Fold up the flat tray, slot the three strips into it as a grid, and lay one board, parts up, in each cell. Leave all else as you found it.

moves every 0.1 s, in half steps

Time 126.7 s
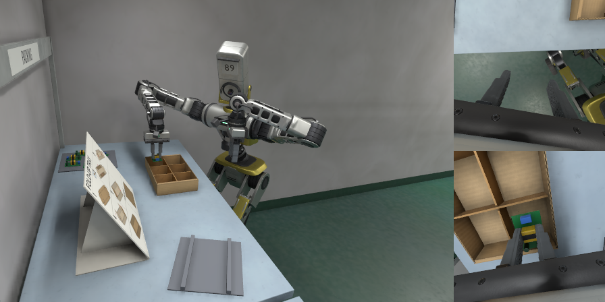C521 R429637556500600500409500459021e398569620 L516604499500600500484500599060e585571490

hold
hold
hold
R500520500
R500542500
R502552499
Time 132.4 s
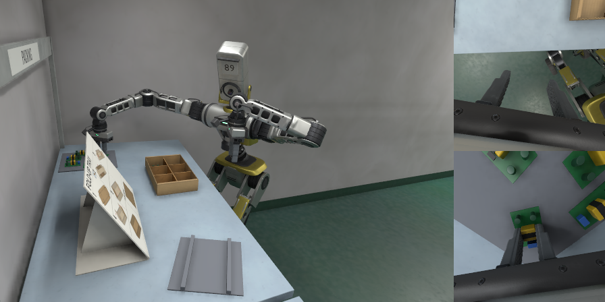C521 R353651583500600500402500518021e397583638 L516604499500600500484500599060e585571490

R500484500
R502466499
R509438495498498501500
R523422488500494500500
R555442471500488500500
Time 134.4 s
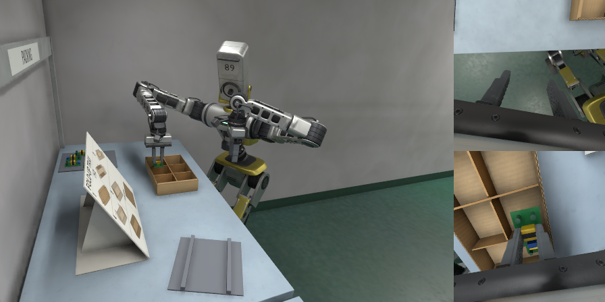C521 R435635539500600500408500461021e402568602 L516604499500600500484500599060e585571490

R524516485
R507504496
R500500500500500500500
hold
R498504501
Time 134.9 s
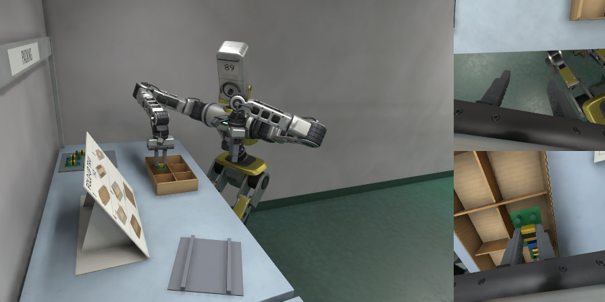C521 R438637537500600500409500459021e403568598 L516604499500600500484500599060e585571490

R500518500
R500538500
R500550500
R498554501
R500546500
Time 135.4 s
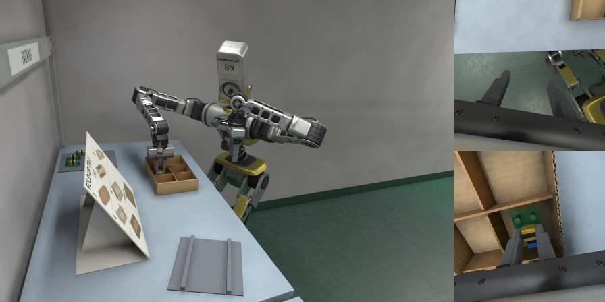C521 R438647537500600500409500459021e402573596 L516604499500600500484500599060e585571490

R500534500
R500518500
R500506500500500500515
hold
hold
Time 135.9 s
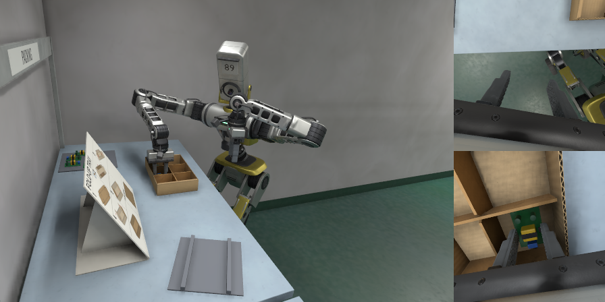C521 R438652537500600500409500459036e402576595 L516604499500600500484500599060e585571490

hold
R500498500
R500486500
R500468500500500500504e502478508
R500438500e505464513
R492420502
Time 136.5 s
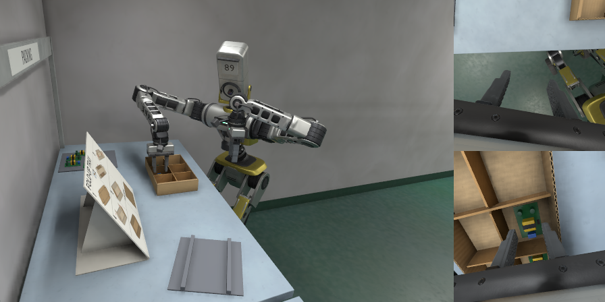C521 R438645537500600500409500459040e402571597 L516605499500600500484500599060e585571490

R457446509
R416482517500502500500
R390500522
R379502523500502500500e485512558
R375502525501504502500
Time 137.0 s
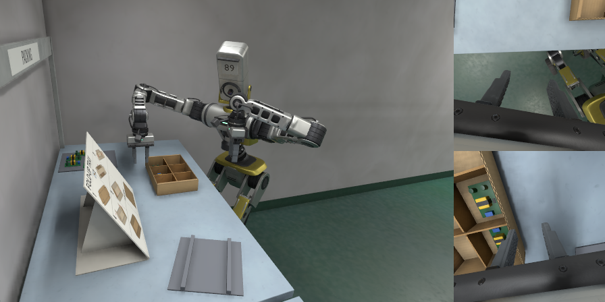C521 R412637542500600500408500460040e398572611 L516604499500600500484500599060e585571490

R375502525
R373502524
R373502524500502500500
R375502525500504500500e497508504
R375500525
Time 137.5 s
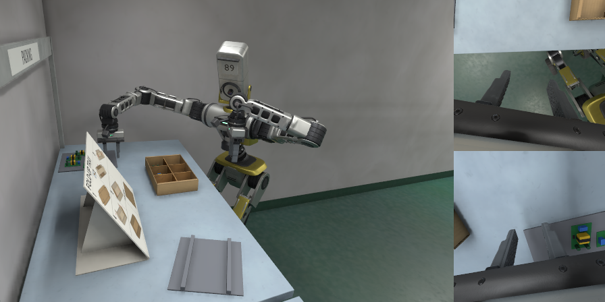C521 R377638549501600500407501463040e396577618 L516604499500600500484500599060e585571490

R374500524499502503500
R378502522
R397502519501502502500
R422500512
R457500505
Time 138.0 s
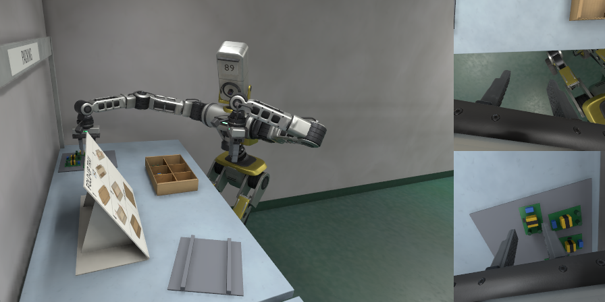C521 R350638554501600500407501464040e397581608 L516604499500600500484500599060e585571490

hold
hold
hold
R501536497
R502570499498502501500e495524503
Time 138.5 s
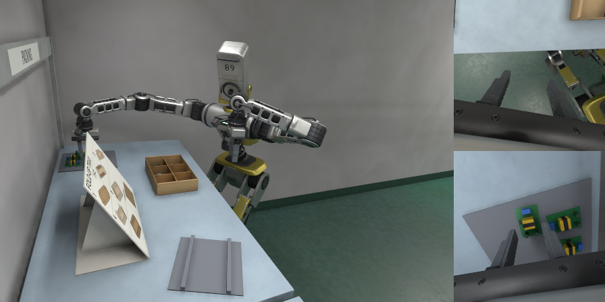C521 R349641554500600500407500464040e397583607 L516604499500600500484500599060e585571490

R503568501e495522503
R501542502500500500493e499514498
R500518500
R499504498500500500467
hold
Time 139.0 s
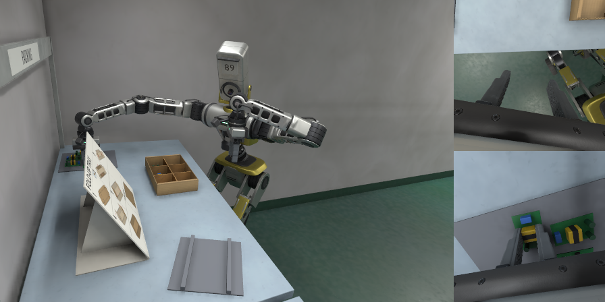C521 R349651554500600500406500465021e396586607 L516604499500600500484500599060e585571490

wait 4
R500498500
R500486500
R502466499
R513436495
R532418488
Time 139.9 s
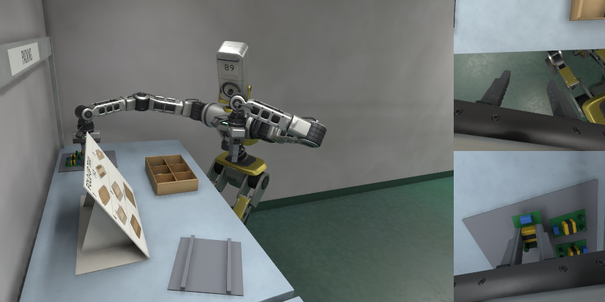C521 R351641553500600500406500465021e397583608 L516604499500600500484500599060e585571490

R566440474
R598474459500498500500e502472521
R613494453e503476510
R615498453502498499500e504484495
R615498453e506486486
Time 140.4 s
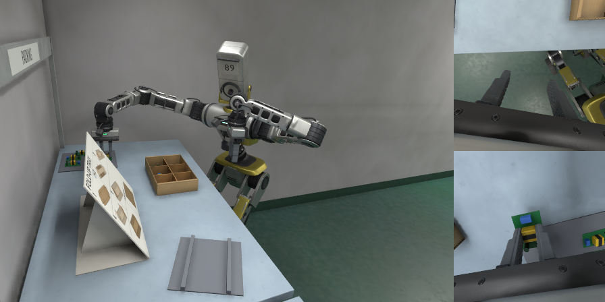C521 R379635542499600500407499463021e397575612 L516604499500600500484500599060e585571490

R617498452499498498500e507484476
R617498452499496498500
R615496453
R615498453
R616498454499498498500e522482443
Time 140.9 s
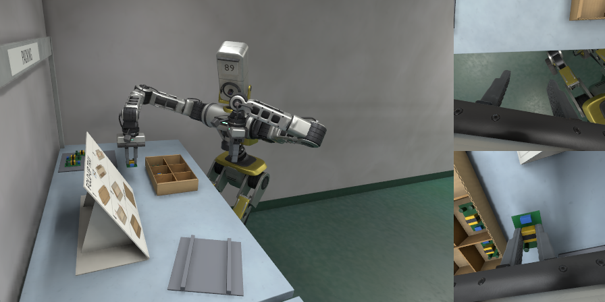C521 R411634529499600500408499461021e400572602 L516604499500600500484500599060e585571490

R613498453e528480438
R613496453500498500500e533482435
R615496453500496500500
R610498455
R588512465
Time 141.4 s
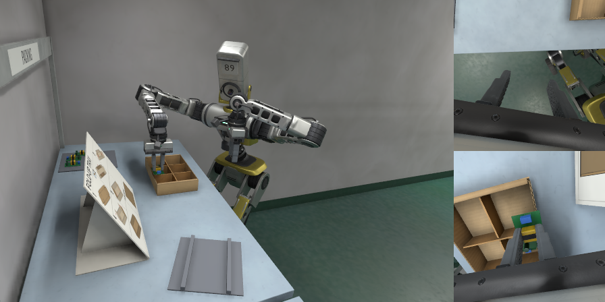C521 R442634517499600500409499459021e411568583 L516604499500600500484500599060e585571490

R562522476
R532516488e516502478
R509506495e506496494
hold
hold
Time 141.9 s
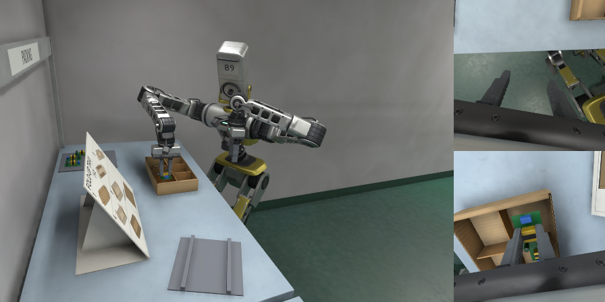C521 R448637515499600500409499459021e415569577 L516604499500600500484500599060e585571490

hold
hold
R498500501
hold
R498500501
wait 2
R501518502
R501540502500498500500
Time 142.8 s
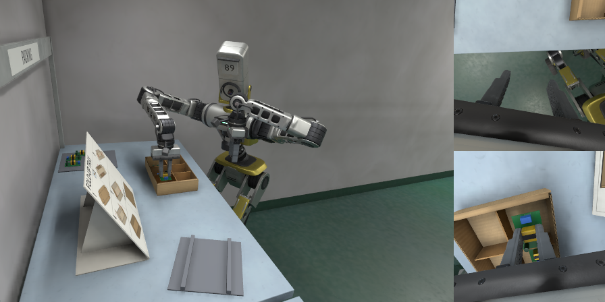C521 R448640515499600500409499459021e414569577 L516604499500600500484500599060e585571490

R501552502
R501554502
R503546501
R500534500
R500518500
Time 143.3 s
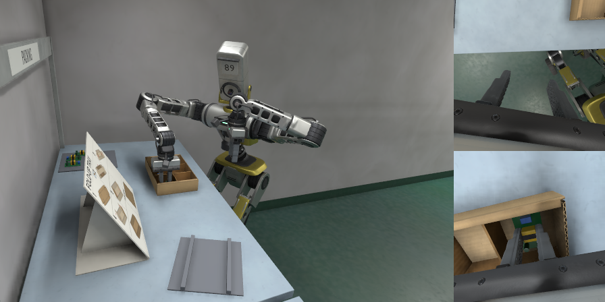C521 R448652515499600500409499459021e414576575 L516604499500600500484500599060e585571490

R500506500500500500515
hold
hold
hold
R500496500
R500484500e502484504
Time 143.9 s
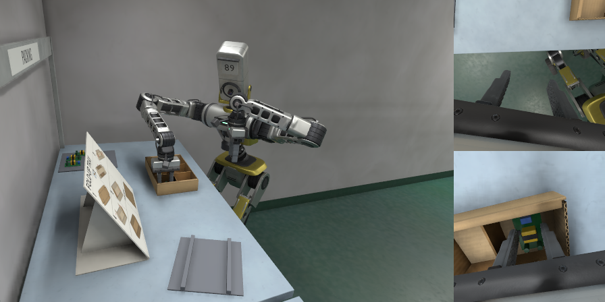C521 R448652515499600500409499458036e414576575 L516604499500600500484500599060e585571490

R500468500500500500504
R500440500
R493420504500502500500
R464444521500514500500
R433482540498526501500e464486560
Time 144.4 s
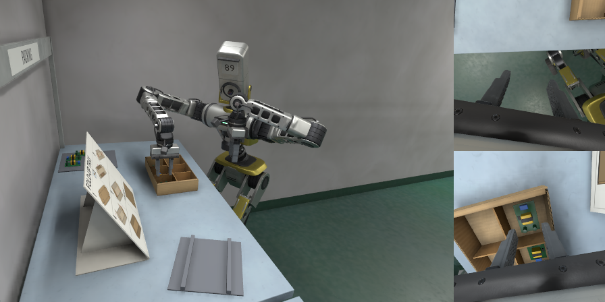C521 R447638516499600499408499460040e412569580 L516604499500600500484500599060e585571490

R407500551497534499500e456494575
R399502558497538499500e456500584
R396502560496540502500e462504586
R396502560497540504500e470506584
R396500560498540501500e476508583
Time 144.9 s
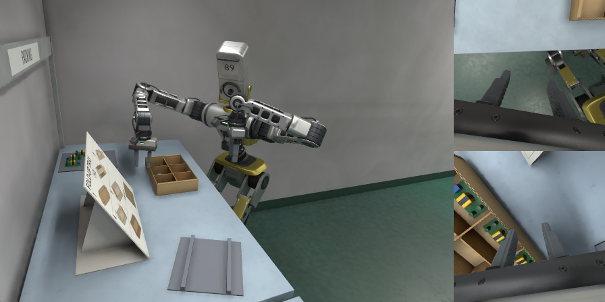C521 R420638531498600497400498494040e401569603 L516604499500600500484500599060e585571490

R399500561498540501500e480514578
R397500561498540501500e487514573
R396500560496540502500e492512566
R396500560497540504500
R396500560499538503500
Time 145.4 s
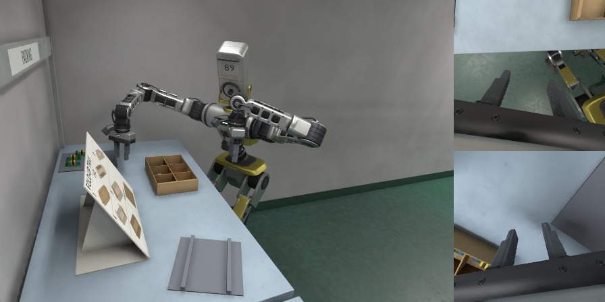C521 R391638547496600495405498532040e397573623 L516604499500600500484500599060e585571490

R396502560498538501500
R398502559496540502500
R398500559496540502500e502510529
R396500560496538502500e500502513
R396500560497538504500
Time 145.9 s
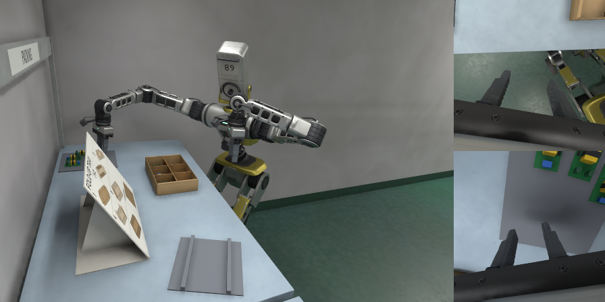C521 R359638566493600494427499568040e397577632 L516604499500600500484500599060e585571490

R396500560497540504500
R396500560498540501500
R399500558498538501500
R414500548497532504500
R436502536499524503500
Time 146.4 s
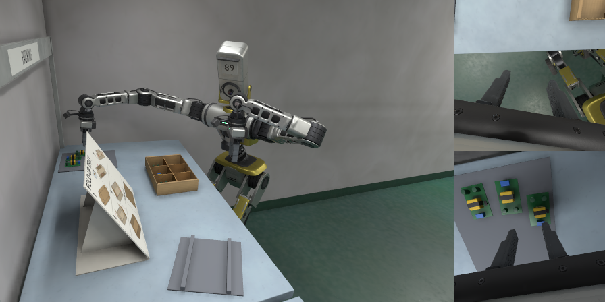C521 R332638581490599495456500590040e396580626 L516604499500600500484500599060e585571490

R465500519499514503500
hold
hold
hold
hold
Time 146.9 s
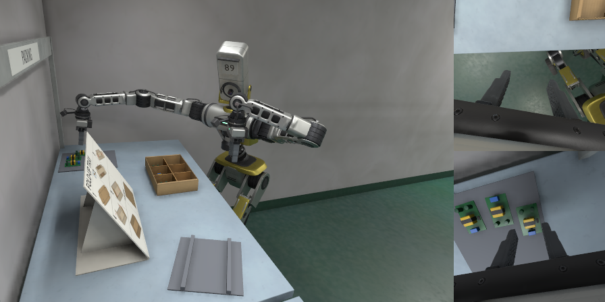C521 R327638584488599495461500592040e395581623 L516604499500600500484500599060e585571490

hold
R502538499e496508497
R502572499502498499500
R502568499
R502542499498500501493
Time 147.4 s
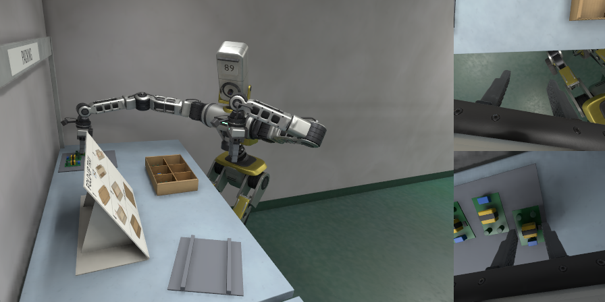C521 R327649584489599496460499592040e395585622 L516604499500600500484500599060e585571490

R501518502
R501506502500500500500
R500500500
R500500500500500500467
hold
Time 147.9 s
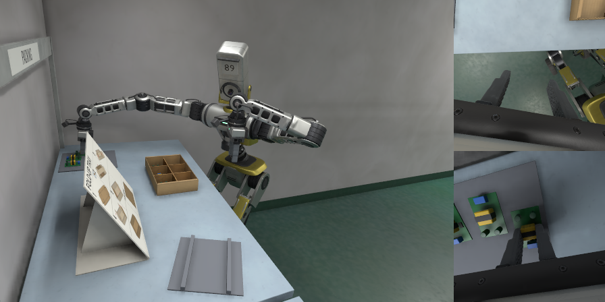C521 R328652584489599495461500592021e395586623 L516604499500600500484500599060e585571490

R500500500
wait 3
R500498500
R500484500
R502464499
R511436492500494500500
R528418481500488500500
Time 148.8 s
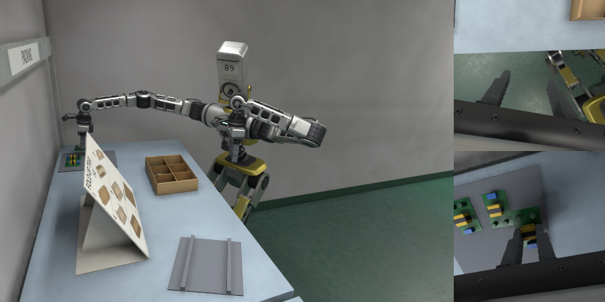C521 R329641582489599495458500591021e395583625 L516604499500600500484500599060e585571490

R559440462499476498500e508462532
R588476444501466497500
R601494435502460499500
R606496430500458500500
R610498435499458498500
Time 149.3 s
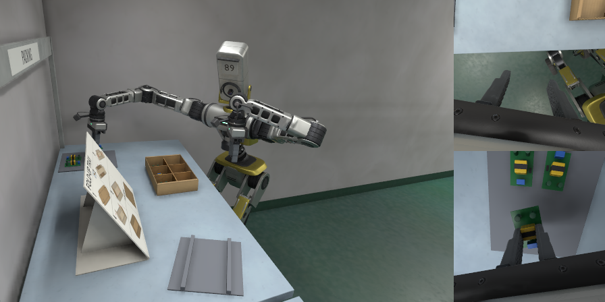C521 R355635566491599492430499571021e397577633 L516604499500600500484500599060e585571490

R613498440499458498500e503488501
R618498453499458498500
R624498468499458498500
R626498476499456498500
R627500478501456497500
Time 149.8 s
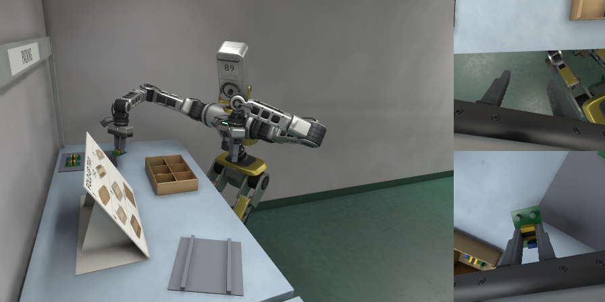C521 R385634557494599489409499541021e397576635 L516604499500600500484500599060e585571490

R627500478501458497500e501484484
R627500478501458497500e500478475
R627498480500458500500e501480463
R627500478500458500500e500482453
R627498478499458498500e504476439
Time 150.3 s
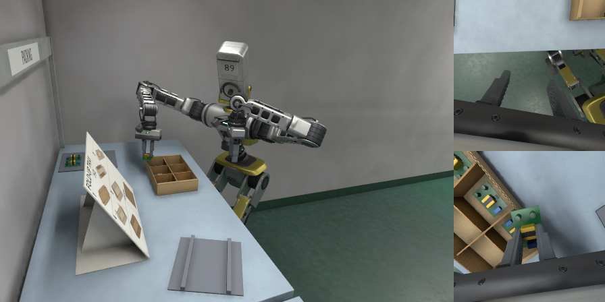C521 R420634552498599488400499502021e398571626 L516605499500600500484500599060e585571490

R628498477501458497500e508472426
R627498480501458497500e516472415
R625502479501458497500e519472413
R602512482499466498500
R572522487499476498500
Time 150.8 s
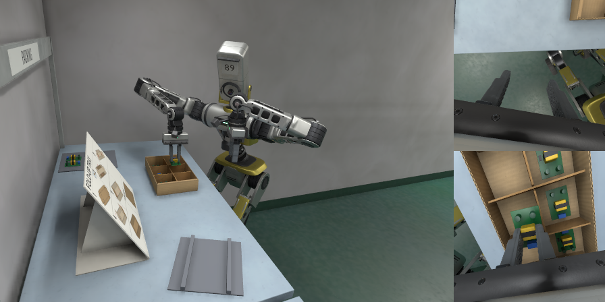C521 R453635547503599489407499464021e403563604 L516604499500600500484500599060e585571490

R539518493499486498500
hold
R502500499
hold
hold
hold
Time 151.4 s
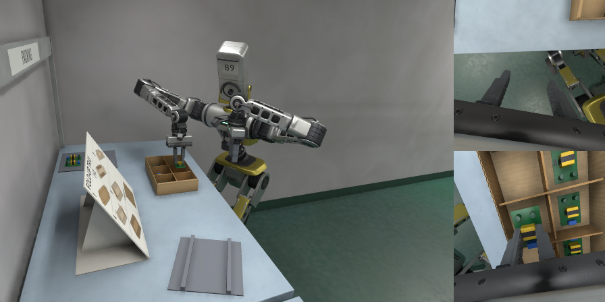C521 R458637546505599489409500459021e404564600 L516604499500600500484500599060e585571490

R500520500
R500540500
R500552500
R500554500
R500546500e498516488
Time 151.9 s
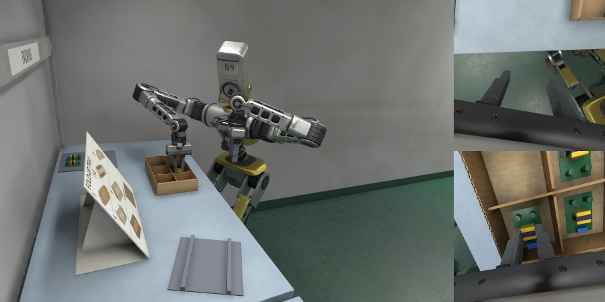C521 R458649546505599489409500459021e403569596 L516604499500600500484500599060e585571490

R500534500
R500518500
R500504500500500500515
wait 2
R500500500
R500498500
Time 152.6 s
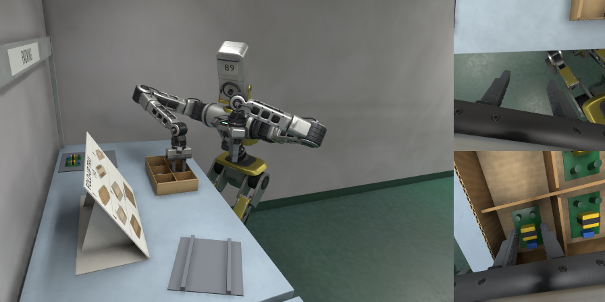C521 R458652546505599489409500459036e403571595 L516604499500600500484500599060e585571490

R500486500
R500468500500500500504
R500440500
R493422499500502500500
R458446502500514500500
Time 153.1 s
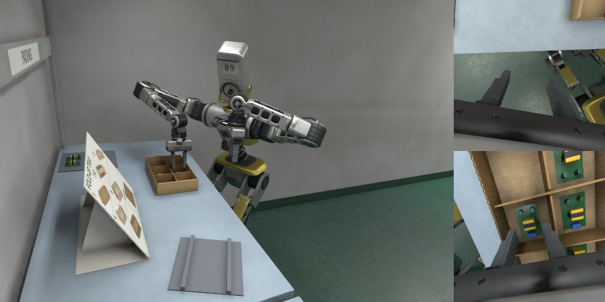C521 R457640546504599489409499459040e403566599 L516604499500600500484500599060e585571490

R420482504500528500500e479502568
R394500504498538501500e480512574
R383502505498542501500e483516575
R379500507498542501500
R379500507496542502500
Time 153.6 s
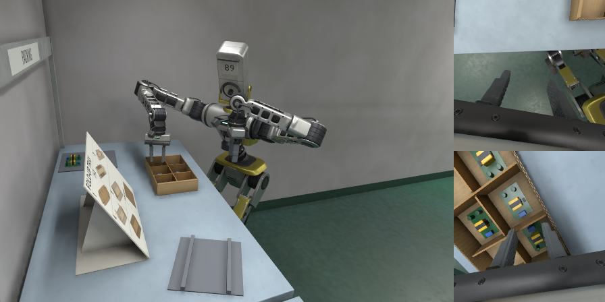C521 R429637547500599486400499493040e398569619 L516604499500600500484500599060e585571490

R380502505497542504500
R379502507499542503500
R379500507499542503500e499510523
R379500507496542502500e499506516
R380500505496542502500e499506507
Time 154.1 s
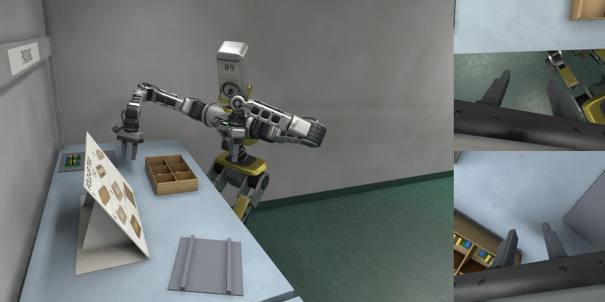C521 R395638549493599485406498533040e397574628 L516604499500600500484500599060e585571490

R381502506499544503500e498508496
R381500506499544503500e498506488
R380500505497542504500e499500476
R380500505497542504500
R380498505496542502500
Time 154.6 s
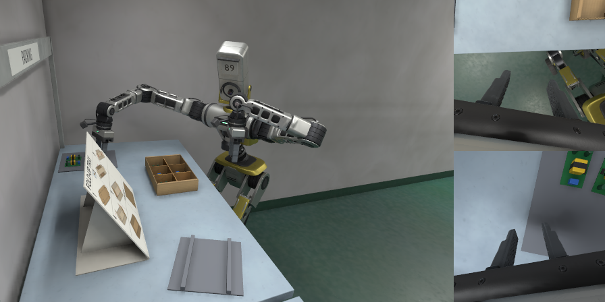C521 R362638551487598488427498568040e397575624 L516604499500600500484500599060e585571490

R385500505496540502500
R391500503497538504500
R406500502499532503500
R423500500499526503500
R452500498499518503500
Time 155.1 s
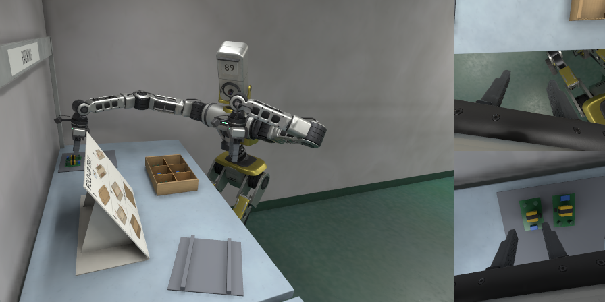C521 R334638552482598492454499589040e398581605 L516604499500600500484500599060e585571490

R482500496
hold
hold
hold
hold
